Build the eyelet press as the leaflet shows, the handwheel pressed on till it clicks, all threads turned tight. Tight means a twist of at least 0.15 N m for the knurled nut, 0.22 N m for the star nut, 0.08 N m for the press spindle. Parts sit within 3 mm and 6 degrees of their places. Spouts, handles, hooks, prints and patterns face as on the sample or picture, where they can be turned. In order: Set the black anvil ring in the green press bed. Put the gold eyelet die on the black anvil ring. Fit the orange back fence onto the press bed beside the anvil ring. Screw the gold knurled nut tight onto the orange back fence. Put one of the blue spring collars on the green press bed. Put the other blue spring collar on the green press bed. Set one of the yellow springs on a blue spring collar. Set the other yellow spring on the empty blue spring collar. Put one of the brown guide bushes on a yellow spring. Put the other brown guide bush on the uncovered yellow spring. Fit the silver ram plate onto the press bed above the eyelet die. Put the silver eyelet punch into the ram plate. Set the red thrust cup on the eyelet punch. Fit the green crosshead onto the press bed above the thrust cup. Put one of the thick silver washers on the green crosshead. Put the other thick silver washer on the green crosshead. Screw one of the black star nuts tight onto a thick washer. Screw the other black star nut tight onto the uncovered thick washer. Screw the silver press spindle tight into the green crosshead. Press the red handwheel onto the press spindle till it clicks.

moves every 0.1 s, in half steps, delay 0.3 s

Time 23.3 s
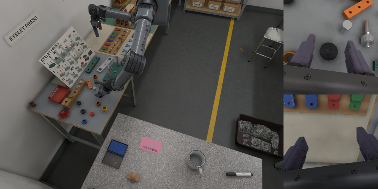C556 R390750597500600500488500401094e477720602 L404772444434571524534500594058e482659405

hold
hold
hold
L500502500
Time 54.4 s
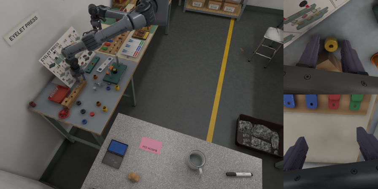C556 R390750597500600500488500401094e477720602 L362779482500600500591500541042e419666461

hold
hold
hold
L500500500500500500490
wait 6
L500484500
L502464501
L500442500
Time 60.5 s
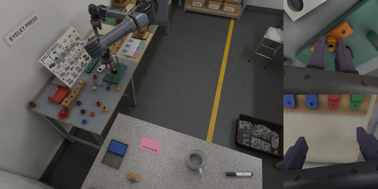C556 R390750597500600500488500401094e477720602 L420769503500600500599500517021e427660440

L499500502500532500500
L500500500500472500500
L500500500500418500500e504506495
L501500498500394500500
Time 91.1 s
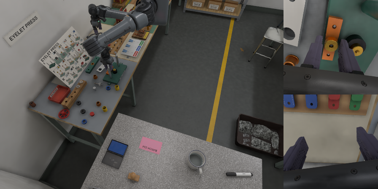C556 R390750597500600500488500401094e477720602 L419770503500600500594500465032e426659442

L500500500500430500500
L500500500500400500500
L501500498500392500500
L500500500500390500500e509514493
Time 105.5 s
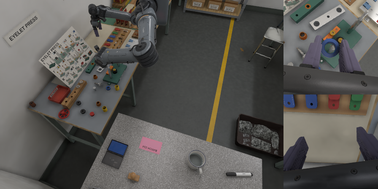C556 R390750597500600500488500401094e477720602 L423723480485571569598500522034e493640402

L501556498
L501536498
L501516498
L500506500
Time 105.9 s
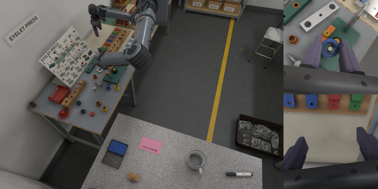C556 R390750597500600500488500401094e477720602 L424737484488571570599499517034e485644402

hold
hold
hold
L500504500
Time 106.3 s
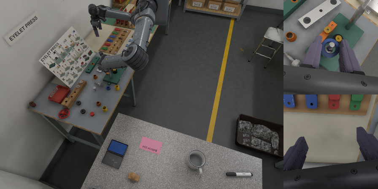C556 R390750597500600500488500401094e477720602 L424740484488571570599500517034e484645403

L500508500
L499510502
L500510500
L500508500
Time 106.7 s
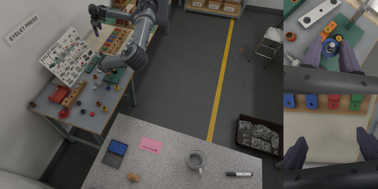C556 R390750597500600500488500401094e477720602 L424741484488571570599500517034e484645403

L500508500
L500508500
L500508500
L500506500
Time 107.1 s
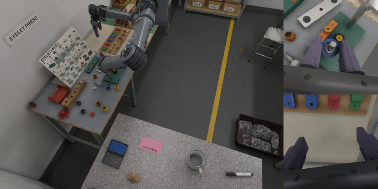C556 R390750597500600500488500401094e477720602 L424743484488571570598500517034e483646403

hold
hold
L498518499
L498538499
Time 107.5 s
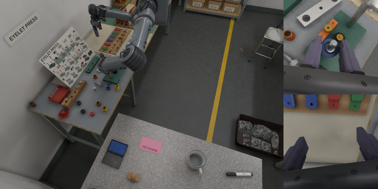C556 R390750597500600500488500401094e477720602 L424745484488571570599500517034e482646403

L500554500
L500564500
L500570500
L500570500
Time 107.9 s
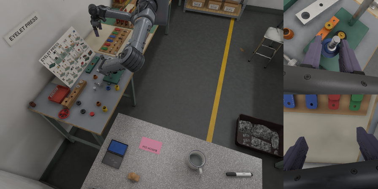C556 R390750597500600500488500401094e477720602 L424752484488571570599500517034e478649404

L500562500
L500552500499500502500
L500536500
L500520500
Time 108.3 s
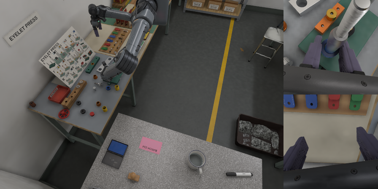C556 R390750597500600500488500401094e477720602 L424767484488571570599500517034e471657407

L498508499
L500502500
hold
hold
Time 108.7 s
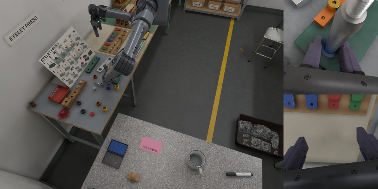C556 R390750597500600500488500401094e477720602 L424773484488571570599500517034e469661408

L500502500500500500511
hold
hold
hold
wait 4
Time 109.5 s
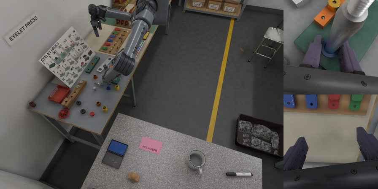C556 R390750597500600500488500401094e477720602 L424773484488571570599500517045e469661409

L500484500
L499468497
L501458486
L504458474
L506470457
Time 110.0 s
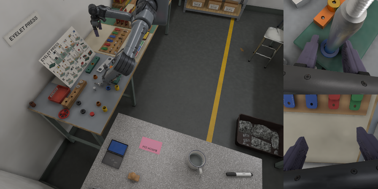C556 R390750597500600500488500401094e477720602 L424771484488571570599500517045e470659408

L507490445500502500508
L503506439
L495516442
L481516456
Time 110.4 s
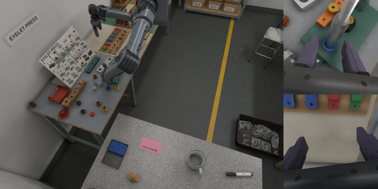C556 R390750597500600500488500401094e477720602 L425763477488571570599500517045e476653405

L469514470
L472510478
L483508483
hold
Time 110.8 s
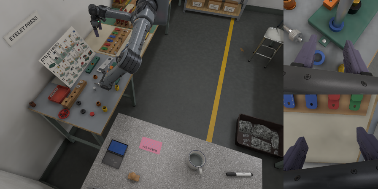C556 R390750597500600500488500401094e477720602 L423766465488571570599500516053e475654405

L499502497
hold
hold
L500512500
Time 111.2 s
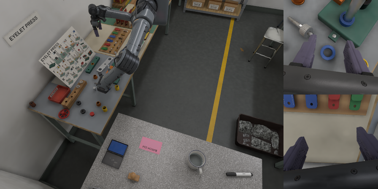C556 R390750597500600500488500401094e477720602 L420768462488571570599500516053e474655406

L500526500
L501536503e477518510
L502542501
L500534500
L502524501
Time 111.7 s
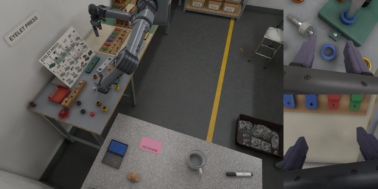C556 R390750597500600500488500401094e477720602 L420771462488571570599500516053e471657407

L500512500
hold
hold
L500500500500500500473
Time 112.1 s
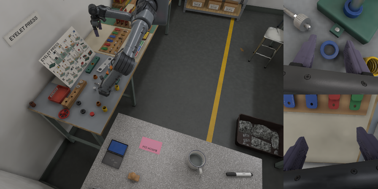C556 R390750597500600500488500401094e477720602 L420778463488571570599500516053e468661409

hold
hold
hold
hold
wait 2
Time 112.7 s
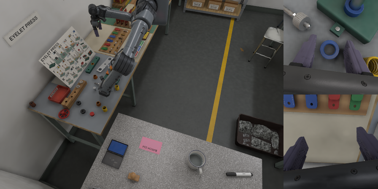C556 R390750597500600500488500401094e477720602 L420778463488571570599500516045e468661409

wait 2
L500498500500500500490
hold
L498500499
hold
L500500500
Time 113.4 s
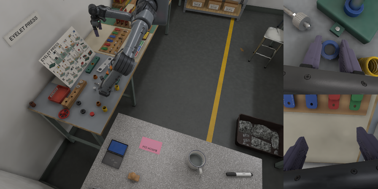C556 R390750597500600500488500401094e477720602 L420778463488571570599500516034e468661409

hold
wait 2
L500482500
L501460503
L503436510
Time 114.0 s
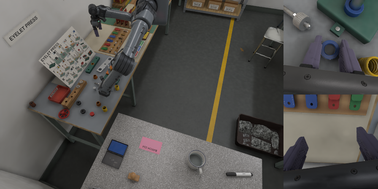C556 R390750597500600500488500401094e477720602 L420778463488571570599500516034e468661409

L505418519
L508408524
L509406525
L507404526
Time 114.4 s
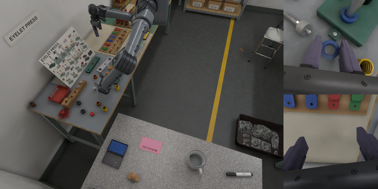C556 R390750597500600500488500401094e477720602 L420768464488571569599500516034e475653405

L507404526
L508408524
L508416524
L507434526
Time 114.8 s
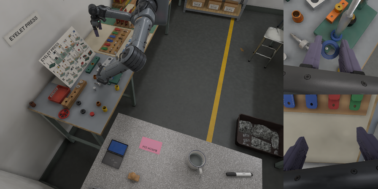C556 R390750597500600500488500401094e477720602 L422746470488571569599501516034e486644402

L509452532e519494501
L515470553e507502498
L522482575e494510500
L527486588
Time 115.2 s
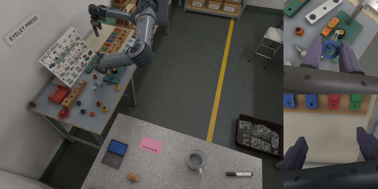C556 R390750597500600500488500401094e477720602 L424730475488571569599500516034e493640402

L529482591
L528480593
L529482591
L525490583
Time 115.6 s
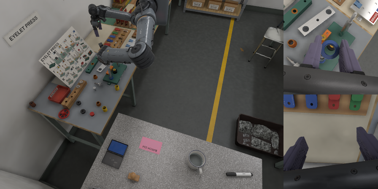C556 R390750597500600500488500401094e477720602 L429725492488571569599500516034e489642402

L521504571
L514528551
L510550530
L506562513
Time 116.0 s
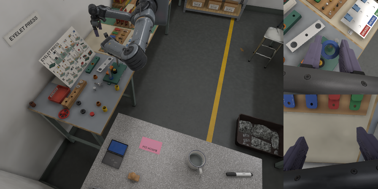C556 R390750597500600500488500401094e477720602 L435723512488571570599500516034e478647404

L503564503
L500550500
L498532499
L501516498
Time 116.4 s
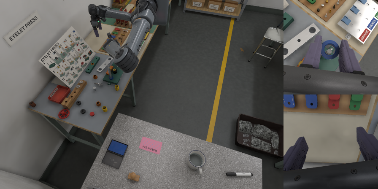C556 R390750597500600500488500401094e477720602 L437734518489571570599500516034e471653406

hold
hold
hold
hold
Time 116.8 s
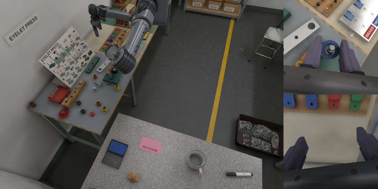C556 R390750597500600500488500401094e477720602 L437740518488571570599500516034e470655407

L500504500
L500510500
L500512500
L500508500
L500506500
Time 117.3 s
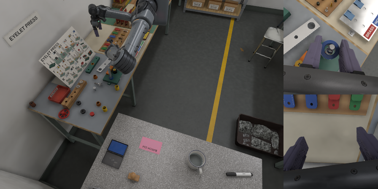C556 R390750597500600500488500401094e477720602 L437741518488571570599500516034e469656407

L500508500
L500508500
L500508500
L500508500
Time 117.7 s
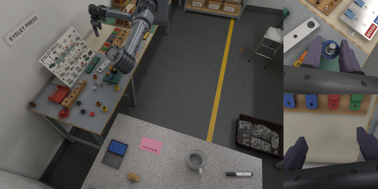C556 R390750597500600500488500401094e477720602 L437743518488571570599500516034e469657408

hold
hold
L500518500
L500538500e484512507
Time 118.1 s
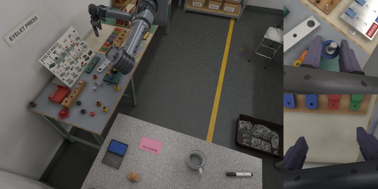C556 R390750597500600500488500401094e477720602 L436745518488571570599500516034e468657408

L500554500
L500564500
L500570500
L500568500
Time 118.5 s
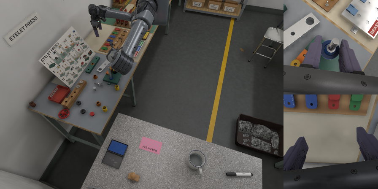C556 R390750597500600500488500401094e477720602 L437752518488571570599500516034e465660410

L500562500
L500552500
L501536498
L501522498
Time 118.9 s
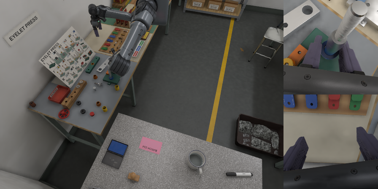C556 R390750597500600500488500401094e477720602 L437767518489571570599500516034e461669414

L500510500
hold
hold
L500500500501500498511
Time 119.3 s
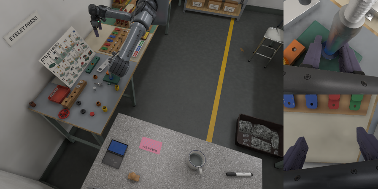C556 R390750597500600500488500401094e477720602 L437773518488571570599500516034e460672416

hold
hold
hold
hold
hold
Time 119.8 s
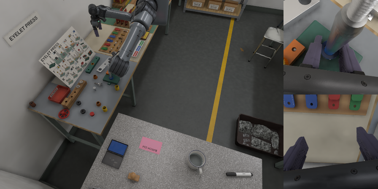C556 R390750597500600500488500401094e477720602 L437773518489571570599499516036e460672416

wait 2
L500480500
L500460496
L503440477
L506424464
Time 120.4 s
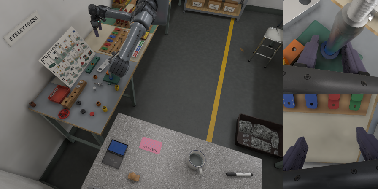C556 R390750597500600500488500401094e477720602 L437772518489571570599499516045e461671415

L507424455
L508434454500500500505
L507448438
L509460422
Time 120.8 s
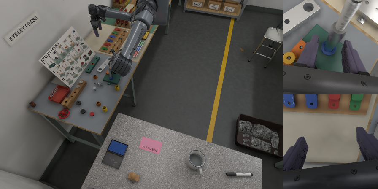C556 R390750597500600500488500401094e477720602 L437758512489571570599500516045e469659408

L510468414
L508478415
L502504419
L499530420
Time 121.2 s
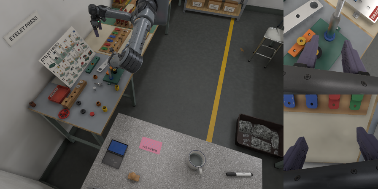C556 R390750597500600500488500401094e477720602 L439747497488571570599500517050e484646403

L494546418
L490550416
L489546425
L493538437
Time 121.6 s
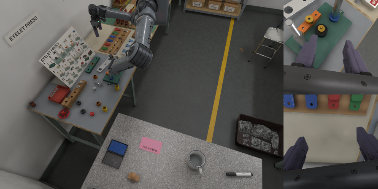C556 R390750597500600500488500401094e477720602 L440749479489571570599500516050e489642402

L497528454
L499520470
L500510485
hold
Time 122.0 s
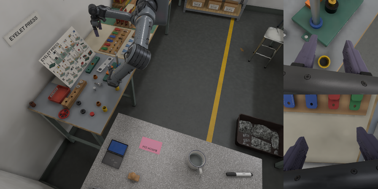C556 R390750597500600500488500401094e477720602 L438759463489571570599500516050e487644402

hold
L500516500
L500536500
L500552500
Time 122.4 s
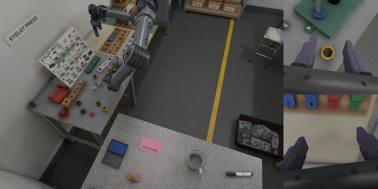C556 R390750597500600500488500401094e477720602 L438761460489571570599500516050e486644402

L500560500
L500550500
L500532500
L501516498
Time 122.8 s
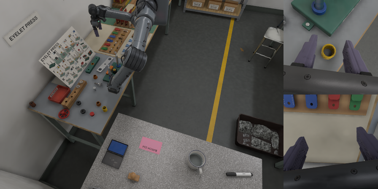C556 R390750597500600500488500401094e477720602 L438769460489571570599500516050e480651404

hold
hold
L500500500500500500473
hold
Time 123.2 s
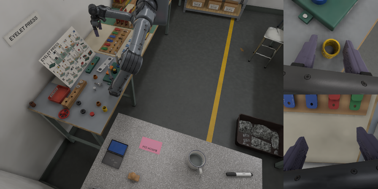C556 R390750597500600500488500401094e477720602 L438776460489571570599500516050e478655405

hold
hold
hold
hold
hold
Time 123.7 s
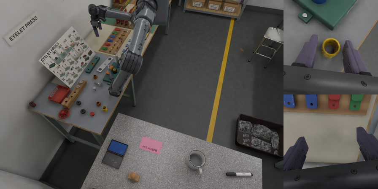C556 R390750597500600500488500401094e477720602 L438776460489571570599500516035e478655405

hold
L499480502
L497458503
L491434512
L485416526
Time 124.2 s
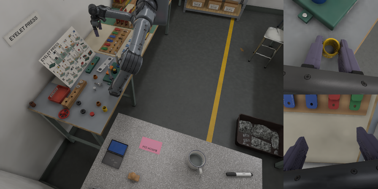C556 R390750597500600500488500401094e477720602 L438774460489571570599500516031e479653404

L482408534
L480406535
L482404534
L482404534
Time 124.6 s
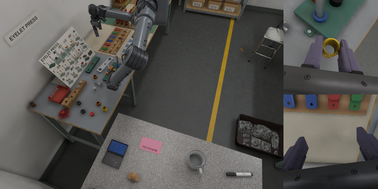C556 R390750597500600500488500401094e477720602 L435757465488571570599500516031e486644402

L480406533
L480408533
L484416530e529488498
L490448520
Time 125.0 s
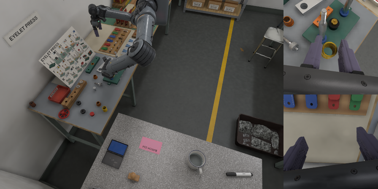C556 R390750597500600500488500401094e477720602 L431736472489571570599500516023e494636402

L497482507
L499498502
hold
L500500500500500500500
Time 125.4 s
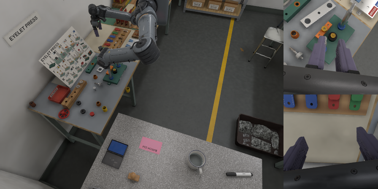C556 R390750597500600500488500401094e477720602 L429724477489571570599500516023e497634402

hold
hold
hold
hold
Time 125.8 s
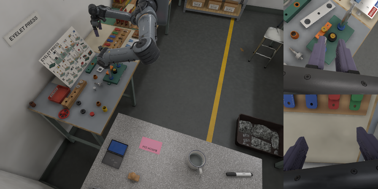C556 R390750597500600500488500401094e477720602 L429723477489571570599499516023e497634402

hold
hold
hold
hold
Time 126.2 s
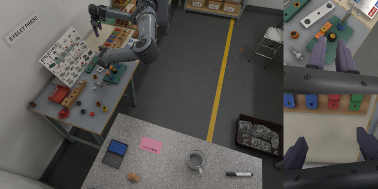C556 R390750597500600500488500401094e477720602 L429724477489571570599500516023e497634402

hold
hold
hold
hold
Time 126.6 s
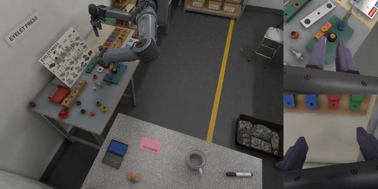C556 R390750597500600500488500401094e477720602 L429724477489571570599500516023e497634402

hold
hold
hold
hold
